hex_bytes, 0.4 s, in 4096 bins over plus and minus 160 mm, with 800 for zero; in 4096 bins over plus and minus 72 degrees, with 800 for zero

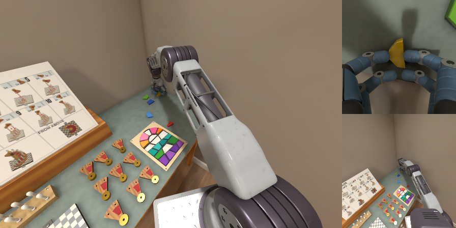R -93 514 775, 5 98 17, -96 0 29, 19, tips 18 -21 130, 18 14 130, -18 12 129, -18 -11 129. Base. Head -12 44. Camera 1322, 0 70 72, 100 0 0

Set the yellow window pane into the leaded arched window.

7ED807784800800800F848008187FF8007DD7FE8007E37FA80081D7FA800800800800800
